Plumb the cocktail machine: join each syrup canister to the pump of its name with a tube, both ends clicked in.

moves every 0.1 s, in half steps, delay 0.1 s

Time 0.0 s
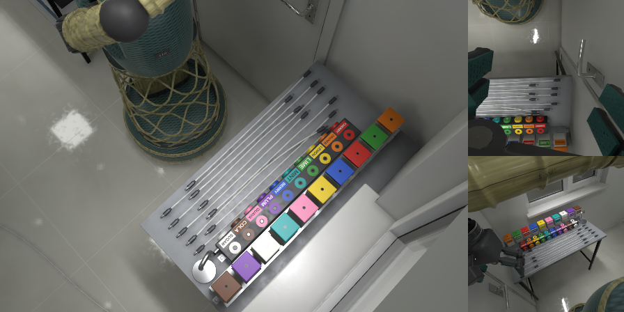C573 R510788492500600500590500544112e425735406

hold
R487500493
R468500484
R444498473
R427498467
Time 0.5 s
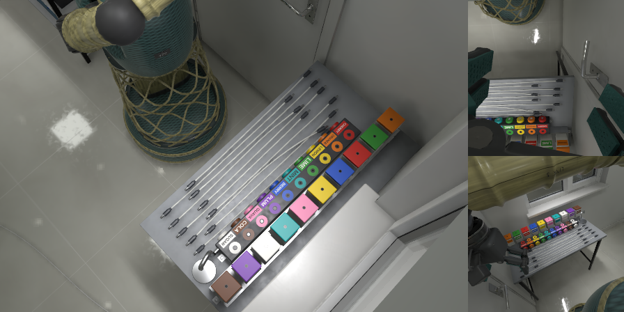C573 R504788489500600500590500544112e420735402

R420500462
R419500461e432496451
R419500461e429496454
R419500461
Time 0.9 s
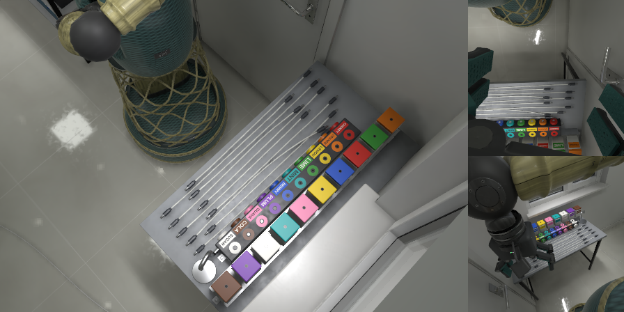C573 R487788480500600500590500544112e405734391

R429500465
R444500473
R466500485
R487500495
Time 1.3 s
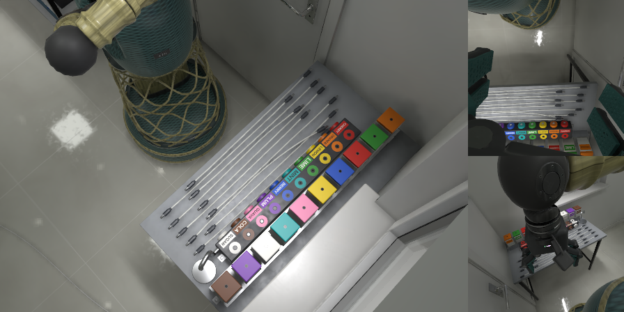C573 R475788474500600500590499544112e395735384

R499500499
hold
hold
B497500505
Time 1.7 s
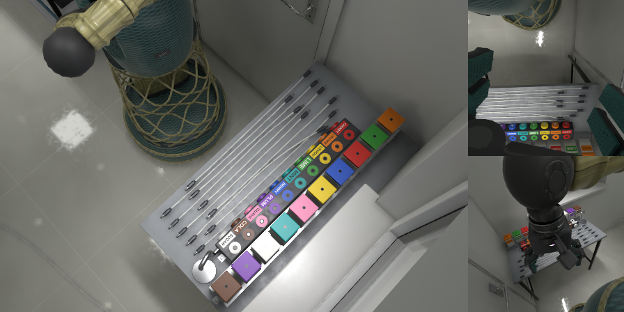C573 R474788474500600500590500544112e394735383

B489500517
B479499534
R500500508 B471499549
B464498559
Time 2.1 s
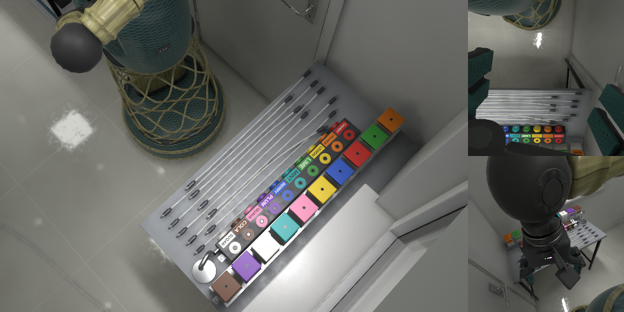C573 R473788488500600500586500552112e401735390

R500500503 B459498566
B457497569
B459497566
B464498558
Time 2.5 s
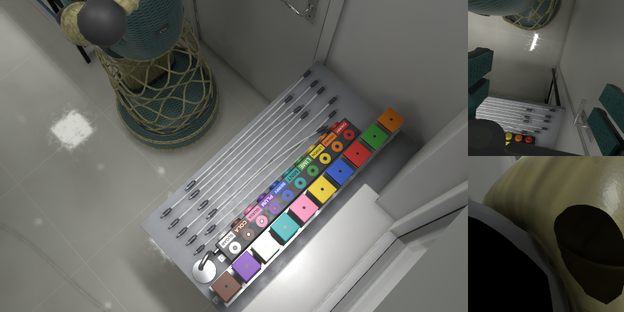C573 R464788522500600500572500569112e415735408

B471499545
B480499531
R502500496 B489500516
R502500496
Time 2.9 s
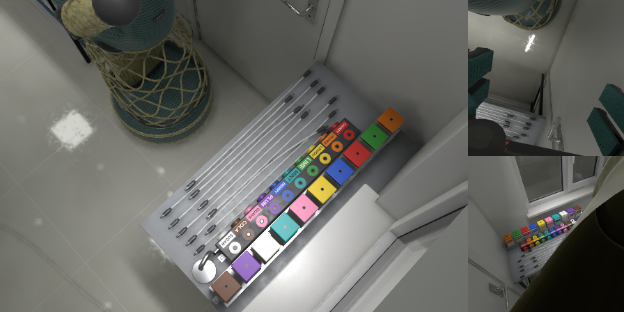C573 R458788533500600500567500575112e420735418

hold
hold
hold
R513510493502522490500
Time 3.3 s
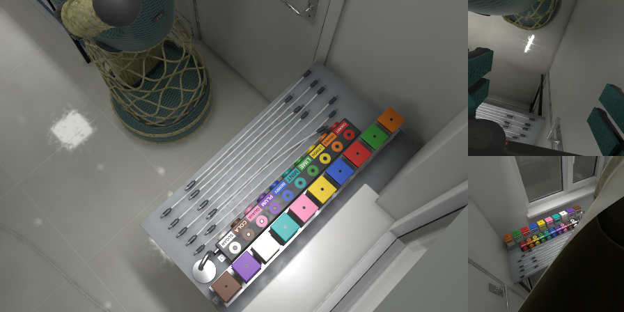C573 R458788532500600500567500575112e419735418

R529522478505544479500
R536530466509558472500
R544536462514566468500
R549538459518568467500
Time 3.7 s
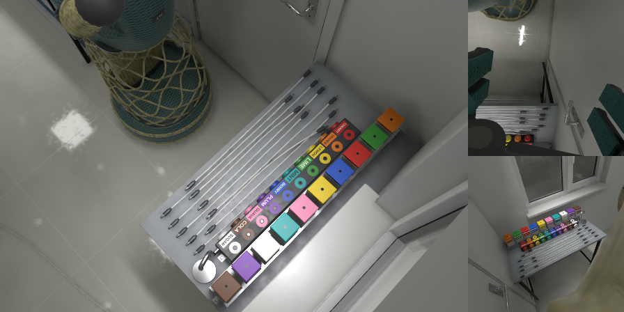C573 R466794526519598502589482543112e406730414

R551540458521568467500
R549538456526568470500
R551538458531566471500e428472505
R551538458535564473500
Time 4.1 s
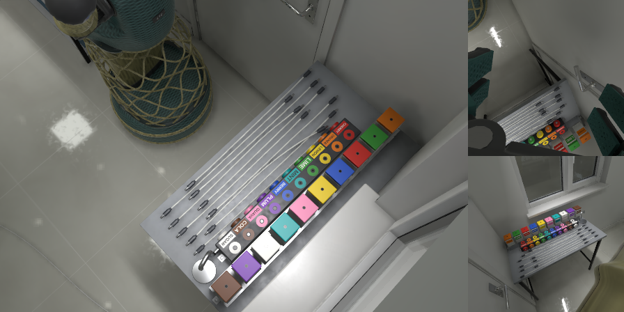C573 R477802517541591504591459491112e391724414

R551538458539564474500
R549538456542562477500
R548538457544562480500
R546538459546560484500
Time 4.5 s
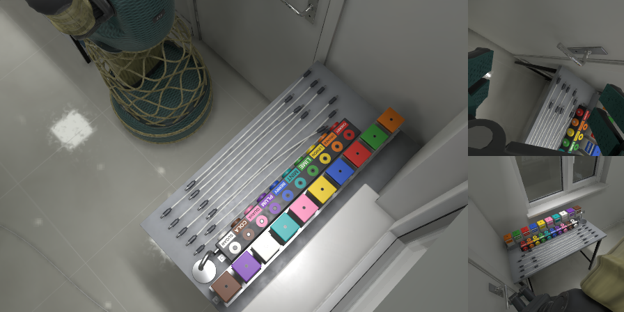C573 R488811507558581507567457440112e381719418

R546538459547558486500
R549538459548556490500
R548538460550554494500
R548538460550554497500
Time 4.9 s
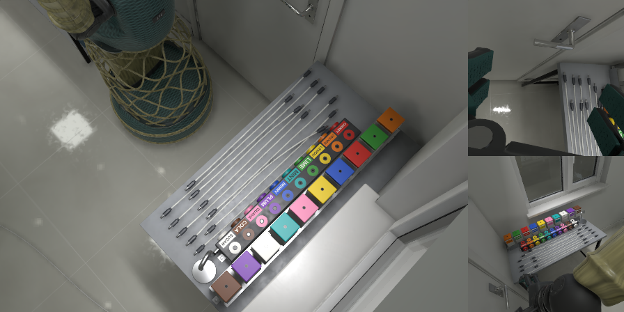C573 R499820497567573508528485405112e381716425

R548540457552556500500
R549540456554558504500
R551542458552558509500
R552542459549558511500
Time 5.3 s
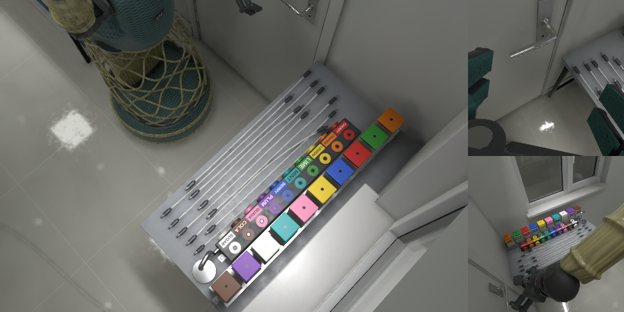C573 R509827489568573508491520402112e390720422

R549540462549556514500
R549540462549558517500
R551542460546560520500
R552544462540560522500
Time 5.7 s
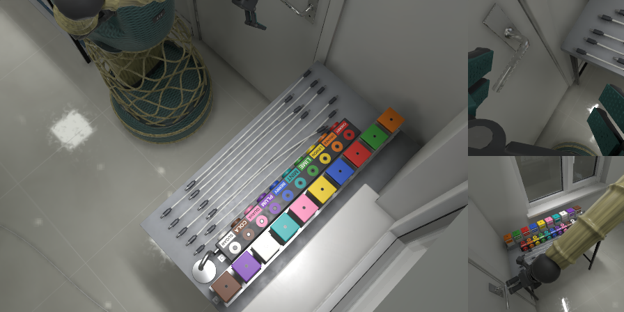C573 R520836481562578507448547429112e402728414

R550542466537560525500
R550542466536562526500
R551542463533564526500
R552542465529564528500
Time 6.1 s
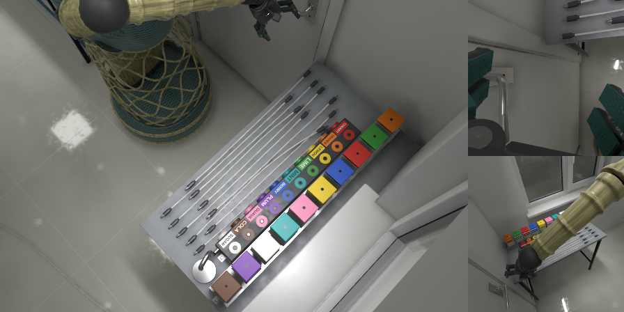C573 R531846473548588504415547475112e415737412

R552542467525564529500
R552544470520566530500
R552544470516568532500
R553544472512568533500
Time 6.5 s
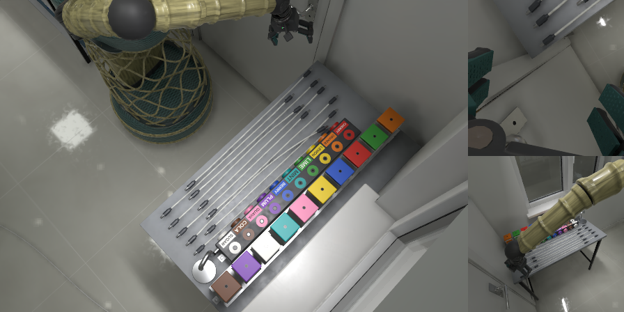C573 R542855466527596500407526527112e431746415

R553544472508568531500
R546538479503558527500
R534528484499546523500
R519514491498528513500
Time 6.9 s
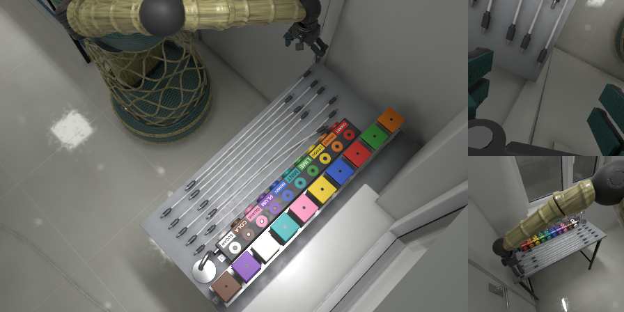C573 R552864461504600497426505567112e446755424

R507506496
hold
hold
hold
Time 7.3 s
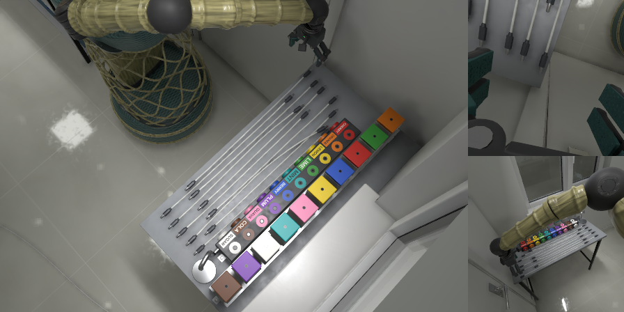C573 R552864461504600496427505569112e447756425

R504520496501500501460
R509544492501500501460
R510570490503500503460
R510584490503500503460
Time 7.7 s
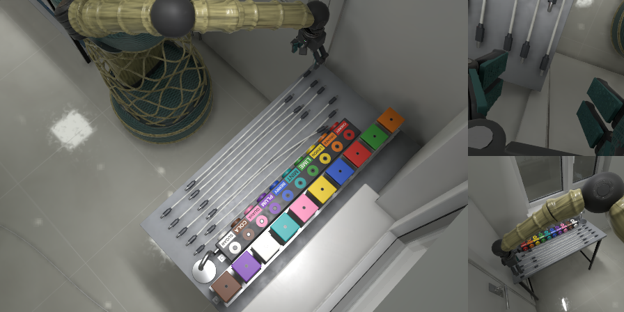C573 R554872460502600498427503569068e451761424

R509590492503500503460
R507586493501500501466
R503572494501500501500
R500552497
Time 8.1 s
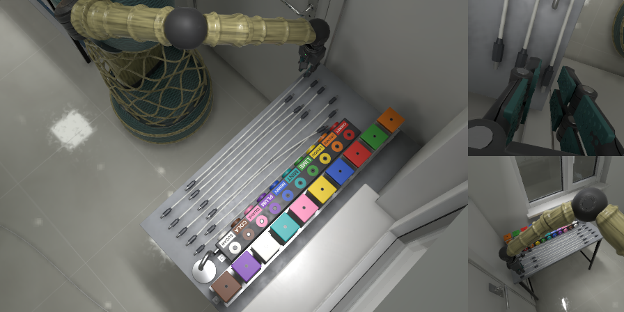C573 R555891458500600499427501569022e457772422

R501528499
R500510500500500500500
hold
hold
R500498500
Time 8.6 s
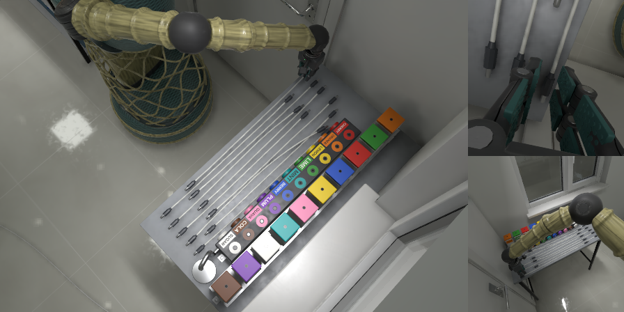C573 R556894458500600500427500569022e459774422

hold
R497510506499502499500
R490532512496502493500
R488546514495502491500
R494540508
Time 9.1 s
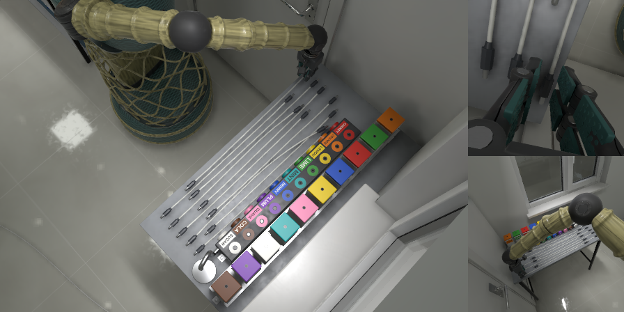C573 R554899459503600498428504569022e460774425

R500528500
R501518499
R500508500
hold
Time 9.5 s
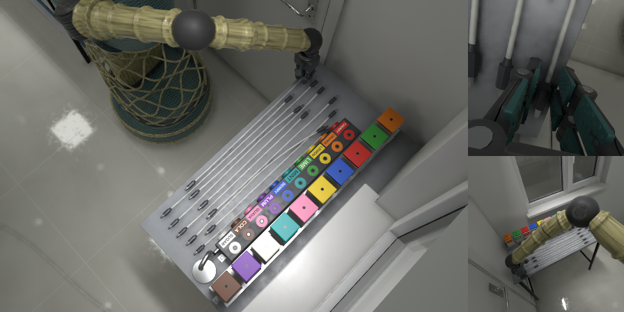C573 R554904459504600497429505570022e461776425

R499500501500500500478
hold
hold
hold
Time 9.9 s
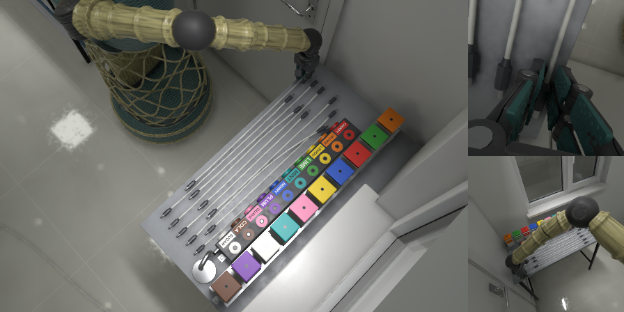C573 R554904460504600497429505570014e461776425

hold
hold
R501482499
R502464496499496501500
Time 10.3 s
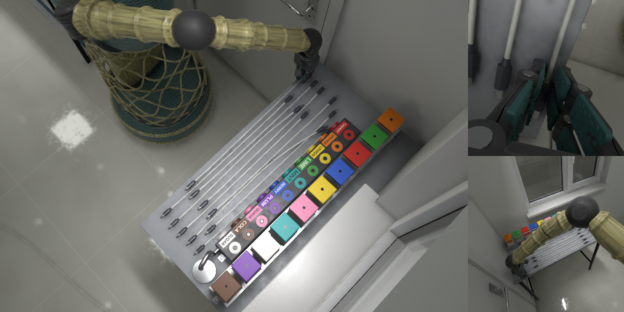C573 R554903460504600497429505570014e461775425

R502448484493484501500
R499442473486470502500
R500442459482458504500
R500450450479450504500
